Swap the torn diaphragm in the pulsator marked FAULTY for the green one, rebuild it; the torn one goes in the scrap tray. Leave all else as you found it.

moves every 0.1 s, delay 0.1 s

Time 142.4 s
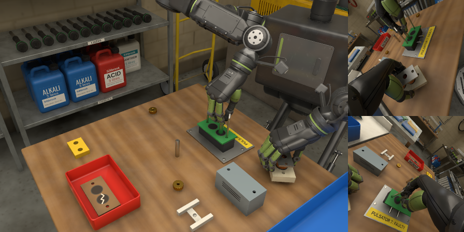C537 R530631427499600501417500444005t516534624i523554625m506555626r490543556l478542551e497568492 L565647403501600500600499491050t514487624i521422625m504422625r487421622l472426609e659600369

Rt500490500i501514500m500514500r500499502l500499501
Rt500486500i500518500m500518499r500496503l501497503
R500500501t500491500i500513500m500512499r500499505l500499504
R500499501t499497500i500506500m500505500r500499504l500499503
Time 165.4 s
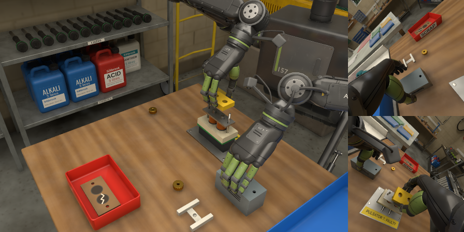C537 R528619431501600499417500444037t515519624i524571626m507572625r489542556l478542551e496563501 L535636381501600500582499558078t515500624i521407626m504406625r488406621l472405607e628585371

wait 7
R500501500
hold
hold
hold
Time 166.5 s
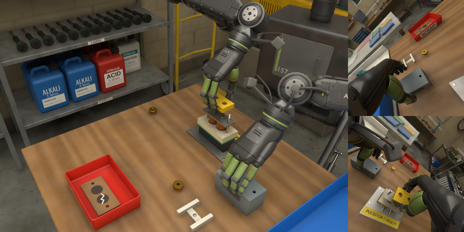C537 R527619431501600499417500444037t515519624i524571626m507572625r489542556l478542551e496564501 L535636381501600500582499558078t515500624i521407626m504406625r488406621l472405607e628585371

R499501500500501499500
R499501499500502498500
R499502500500502499500
R500504500
R501507501 L500500500
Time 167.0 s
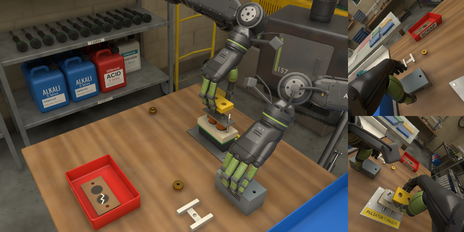C537 R527620430502600499416501446037t515519624i524571626m507572625r489542556l478542551e496564501 L535636381501600500582499558078t515500624i521407626m504406625r488406621l472405607e628585371

R501509501
R501510501
R501510500 L500501501
R500509500
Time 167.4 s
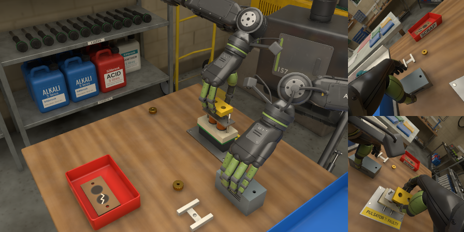C537 R527623431502600499416501446037t515519624i524571626m507572625r489542556l478542551e495566500 L535636381501600500582499558078t515500624i521407626m504406625r488406621l472405607e628585371

R500507501
R500506501
R501506500
R501506500
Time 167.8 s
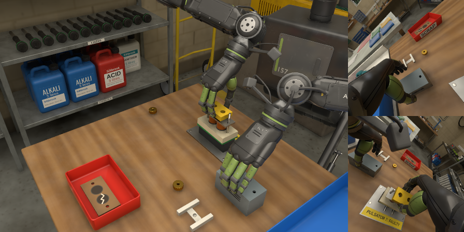C537 R527626430502600499416501446037t515519624i524571626m507572625r489542556l478542551e495567499 L535636381501600500582499558078t515500624i521407626m504406625r488406621l472405607e628585371

R500505501
R500503501
hold
hold
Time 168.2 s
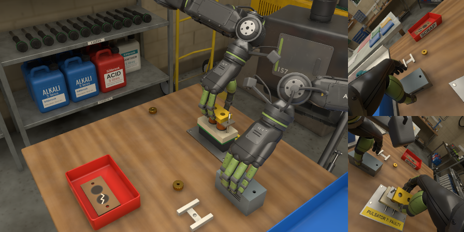C537 R527628430502600499416501446037t515519624i524571626m507572625r489542556l478542551e494568499 L535636381501600500582499558078t515500624i521407626m504406625r488406621l472405607e628585371

hold
Rt502515497m499494499
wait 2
Rt501508499i499496499m500497499 L501505500t500494500i500505500m500505500r500505500l500504502
Rt499500500i500499500m501500500 L501511500500501500500
R500501501t500498500i500502500m500502500 L501516500t500494500m500505500r500505500l500504501
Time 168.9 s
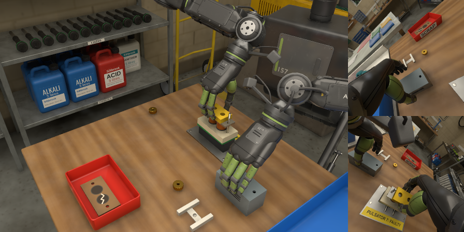C537 R527628430502600499416501446038t516519624i524572626m506572625r489542556l478542551e494568499 L535637381501600500582499558073t515497624i521409626m504408626r488409621l472407608e628586371

R500500501t500496500i500504500m500504500 L501519500t500494500i500505500m500505500r500505500l500507501
Rt500492500i500510500m500509500r500499502l500499501 L501518500t500495500m500505500r500505500
Rr501497503l501497503 L501513501t500495500i500505500m500505500r500505500l500506500
R501499500t500497500i500505500m500505500r500498506l500499504 L500507501t500495500i500505500m500505500r500505500l500505500
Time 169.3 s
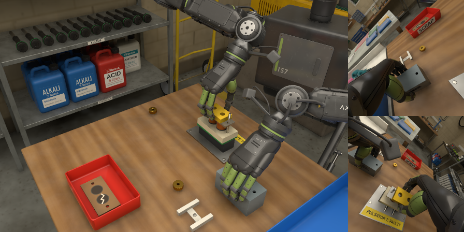C537 R527628431502600499416501446050t515513625i524579626m507579626r490542557l478541551e494568499 L535644381501600500582499557061t515491624i521415625m504415626r488415621l472415609e628590370

R501497500r500499504l500499503 Lt500496500i500505500m500505500r500505500l500505500
R501491501t500501500r500500503l500501504e503493503 Lt500496500i500505500m500505500r500505500l500505500
R499484502r500500502l501499504e503490507 Lt500501500i500501500m500505500r500505500l500505500
R494479506500499500500r500500502l501499504 Lt500496500i500502500m500501500r500505500l500502500
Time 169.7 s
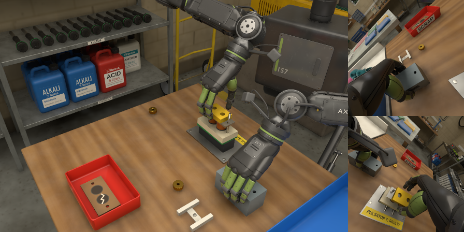C537 R527625431502600499416501446055t515512625i524582626m507582626r490540562l478540556e495565501 L535645381501600500582499557054t515488624i521420626m504420626r488420621l472421609e628590370

R486478512500498500500r500500502 Lt500486499i500505499m500501499r500501500
R474485520500495500500r500500502 Lt501477497i500510499m500503499r500501500l500499500
R465495528500493500500r500500502 Lt500476497i500510499m500504499r500502500l500501500
R461504532500492501500 Lt500477496i499512499m500507499l500502500
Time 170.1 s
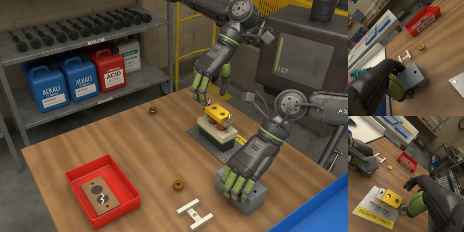C537 R519617437502600499419501442055t515512625i524582626m507582626r490540565l479539559e491569517 L535645381501600500582499557051t516486624i521420625m504420625r488421622l472421609e628590370

R460510532500491501500 Li499513498
R461514531500491501500
R462518530500492501500e502532553 L501499500t499478496l501502500
R463522529500492501500 L501492501
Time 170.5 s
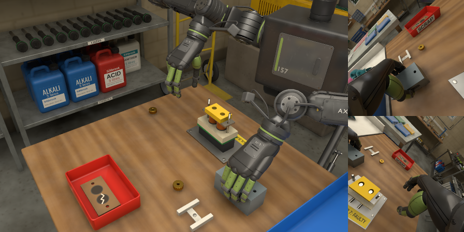C537 R501622451502600499427501432055t515512625i524582626m507582626r490540566l479539559e489583541 L535645381501600500582499557051t516486625i521420625m504420625r487421622l472422609e628590370

R465524528500491501500 L501481502
R467529527500491501500 L499468507e500480504
R470532524500492501500 L498459513
R478533518500494501500 L496455522
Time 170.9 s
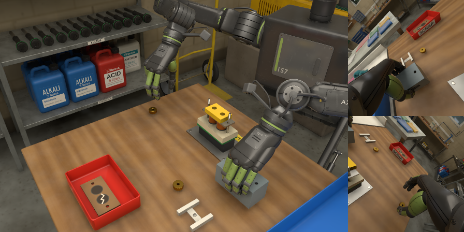C537 R486633463501600499436500423055t515512625i524582626m507582626r490540566l479539559e494597559 L535635383501600500582499557051t516486625i521420625m504421625r487421622l472422609e628583372

R487531512500496501500 L496457529
R494524505500498501500 L495461536
R498516502 L494465541t498477496e481473517
R500508500 L493470545e479473519
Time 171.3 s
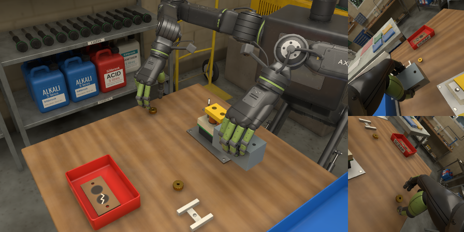C537 R481645467501600500441500419055t515512625i524582626m507582626r490540566l479539559e496601564 L533617397501600500582499557051t516486625i521421625m504421625r487421622l472422609e621572378

R501503500 L493475547e477477521
L492481549500501500500e475480523
L492487550
L494497545
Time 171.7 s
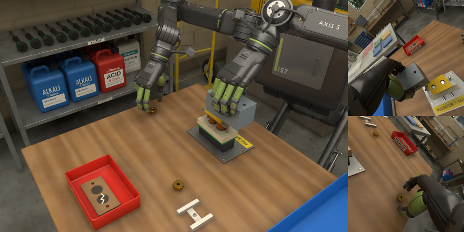C537 R481646467501600500441500420055t515512625i524582626m507582626r490540566l479539559e496601564 L529607418501600499582499557051t515486625i520421625m504421625r487421622l472422609e610563388

L495507535
L497512520
L500513507
L501509501
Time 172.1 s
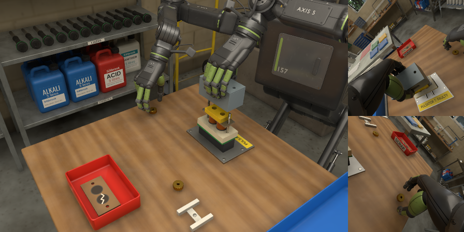C537 R481646467501600499441500420055t515512625i524582626m507582626r490540566l479539559e496601564 L527609431501600499582500557051t515486625i520421625m504421625r487421622l472422609e604563392

L501504499t497477496i500512499r501503499l500502500
hold
hold
hold
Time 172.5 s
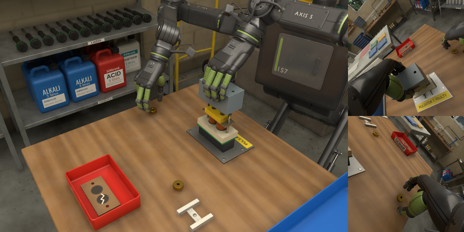C537 R481646467501600499441500420055t515512625i524582626m507582626r490540566l479539559e496601564 L527611431501600499582499557051t514486625i521421626m504421625r488421621l472422609e604563392

hold
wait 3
R501500499 L502500499
hold
hold
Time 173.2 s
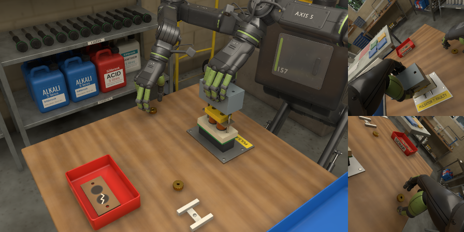C537 R481646467501600499441500420055t515512625i524582626m507582626r490540566l479539559e496601563 L528611431501600499582499557051t514486625i521421626m504421625r488421621l472422609e604563391

hold
L500501499501500500500t499477496r500503500
R501501499 L500503499502501500500
L500504499502501500500
L501505499
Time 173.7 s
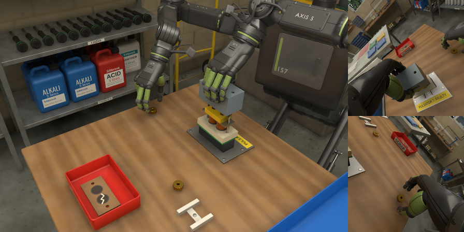C537 R481646467501600499441500420055t515512625i524582626m507582626r490540566l479539559e496601563 L527612430501600501583498556051t514486625i521421626m504421625r488421622l472422609e604564391

L501508500
R501500500 L501511500
L501514500
L501517500
